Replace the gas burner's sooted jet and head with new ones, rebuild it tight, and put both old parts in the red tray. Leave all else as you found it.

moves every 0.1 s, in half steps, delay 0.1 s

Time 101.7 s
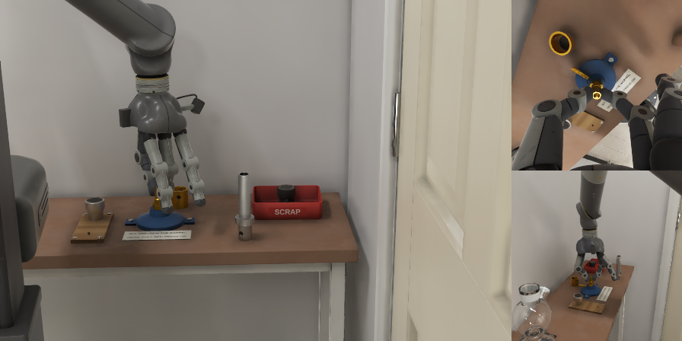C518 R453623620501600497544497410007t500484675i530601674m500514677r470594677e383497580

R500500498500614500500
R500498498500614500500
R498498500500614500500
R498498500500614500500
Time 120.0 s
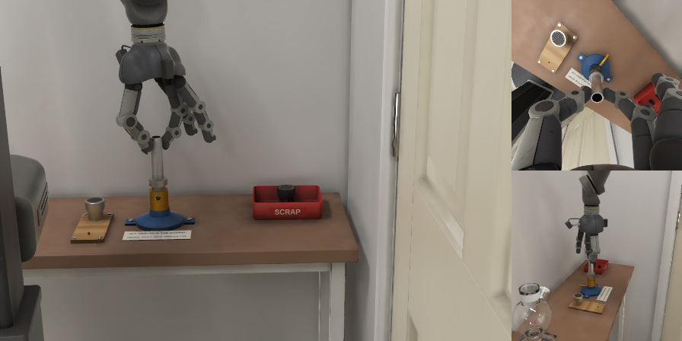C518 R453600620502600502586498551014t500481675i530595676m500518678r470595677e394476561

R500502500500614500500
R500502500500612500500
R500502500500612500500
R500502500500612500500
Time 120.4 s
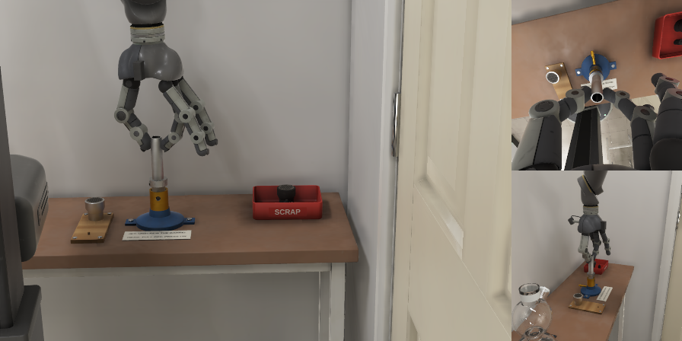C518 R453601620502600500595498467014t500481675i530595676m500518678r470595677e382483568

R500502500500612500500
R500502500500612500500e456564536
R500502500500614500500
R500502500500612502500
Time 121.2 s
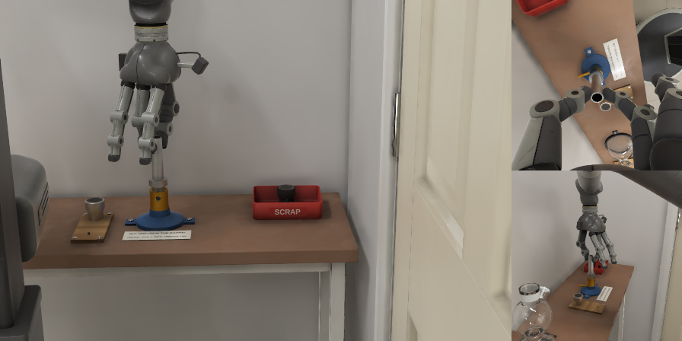C518 R453601620499600498452498412014t500481675i530595676m500518678r470595677e365510582

R500502500500578500500t500502499m500496499
R500502500500550500500t500499500m500501500
R500504500500524502500t500498500m500502500
Rt500497500m500503500
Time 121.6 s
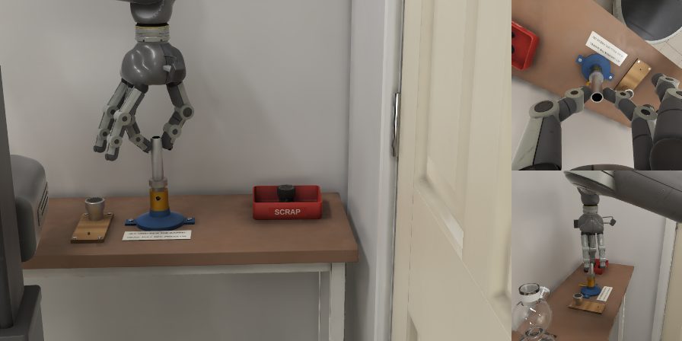C518 R453601620498600499411498455017t500479676i530595676m500519678r470595677e363520585

Rt500495500i500505497m500505500r500505497
Rt500494500i500516491m500505500r500517491
Ri500517491r500517491
Ri500521487r500516490
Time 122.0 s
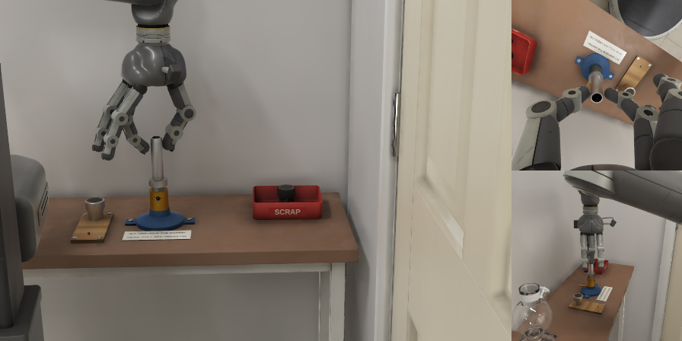C518 R453601620498600499409497458026t500475676i530600673m500524678r470600674e363520586

R500500500500492500500t500499500i500516489r500514489
R500500500500472500500i500511491r500512490
R500498498500444500500i500506495
R500498498500414500500i500502498r500505496
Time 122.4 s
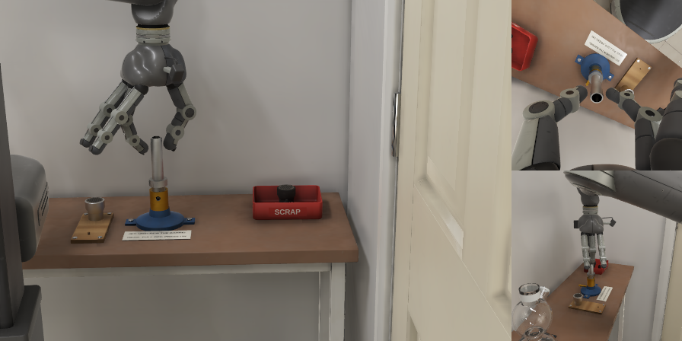C518 R453601620498600498414497449030t500472676i530622659m500526678r470620661e363519585

R500500500500396500500i500504496e515444479
R500500500500388500500i500503497
R498500500500388500500i500503497
R500498500500388500500i500504496
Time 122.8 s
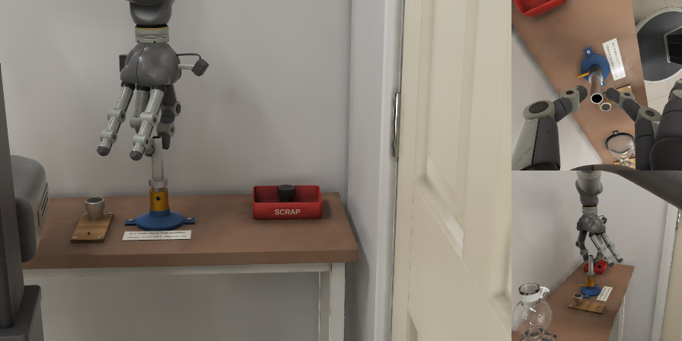C518 R453601620499600497472497404030t500472676i530622660m500526678r470625657e367506581

R500498500500388500500
R498498500502388500500
R498500498502388500500i500503497
R500500498500390498500
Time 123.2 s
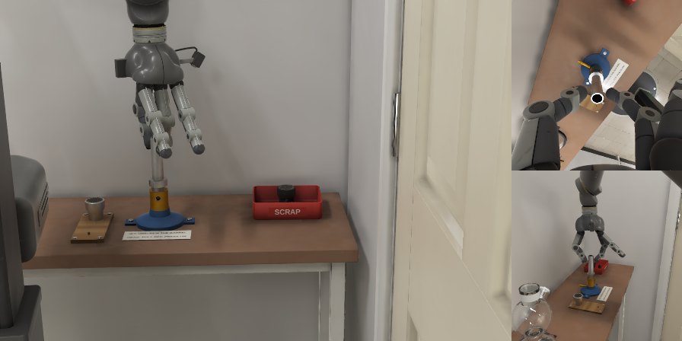C518 R453601620501600498555498417030t500472676i530622660m500526678r470625657e375492573

R500498500500388498500e541456472
R500498500500388500500
R500500498500388500500
R500500498500390500500i500503497
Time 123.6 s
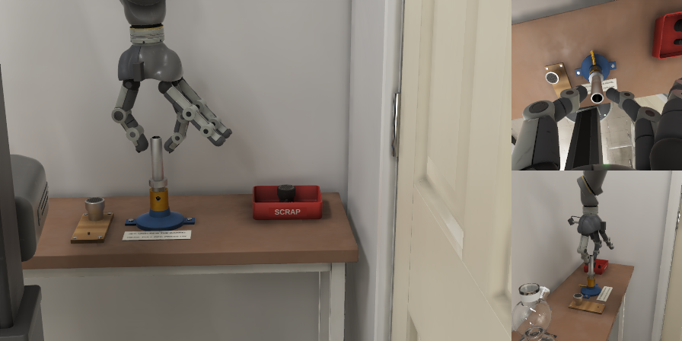C518 R453601620503600500599497488030t500472676i530621660m500526678r470625657e385481566

R500498500500390500500
R500498500500388500500
R500500498500388500500i500503497
R502500500500390500500e540488484
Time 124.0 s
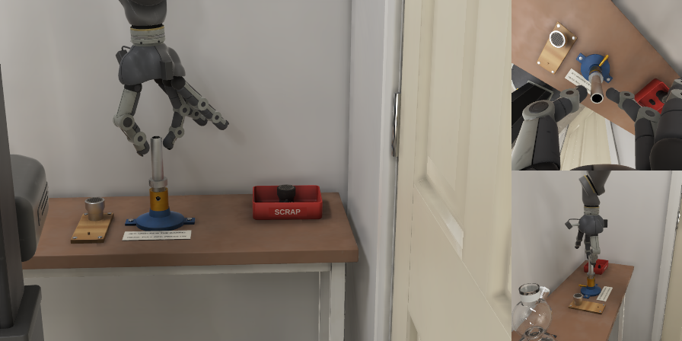C518 R453601620502600502574497568030t500472676i530620661m500526678r470625657e396474560

R502500500500394500500
R500500500498394500500i500503497
R500498498498394500500
R500498500500394502500i500503497
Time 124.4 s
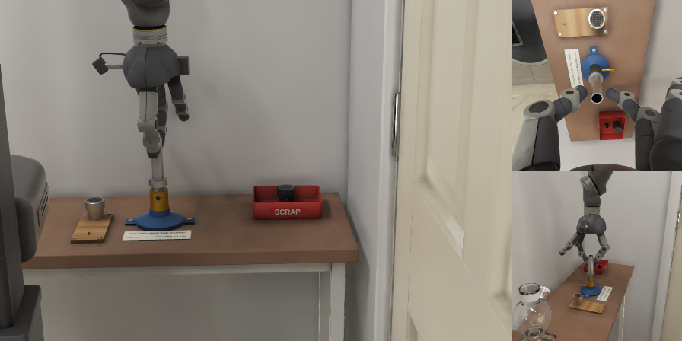C518 R453601620500600502499498600030t500472676i530619662m500526678r470625657e405472556

R500500500500394502500i500503497
R502500500500394500500i500503497
R500500502500394500500
R500500502500394500500i500505496e521500496
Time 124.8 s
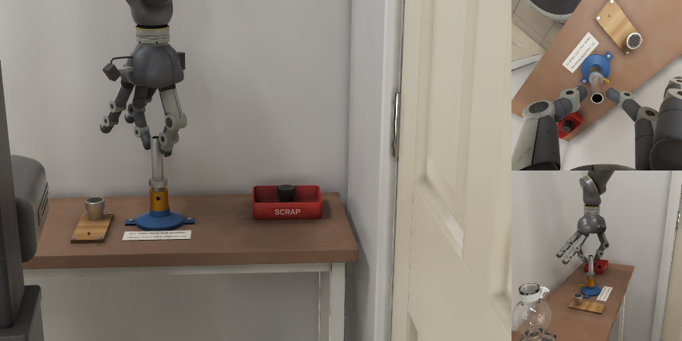C518 R453601620498600501426498567030t500472676i530616664m500526678r470625657e413471553

R500500502500392500500
R500500500500392500500
R500500500500394500500t500502500i500506494m500498500
R500500500500412502500t500505500m500495500
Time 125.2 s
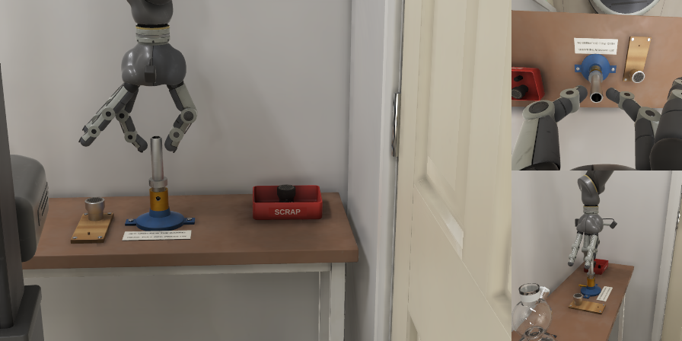C518 R453601620498600499400498491030t500472676i530620661m500526678r470625657e418471552

R500500500500436502500
R500500500500462500500t500505500m500495500
Rt500505500m500495500
Rt500505500m500495500
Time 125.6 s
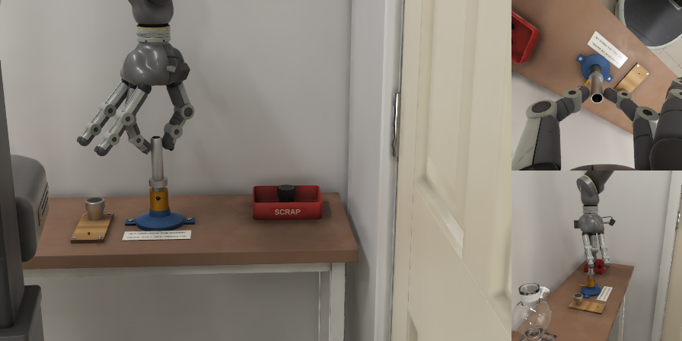C518 R453601620498600498418497442021t500477676i530619662m500521678r470625657e422471551

Rt500501500m500498500
Rt500509496i500503497m500485494r500498502
R500500500500516500500t500517492i500499500m500472486r500494505
R500500500500536500500t500523489i500496503m500465481r500491508
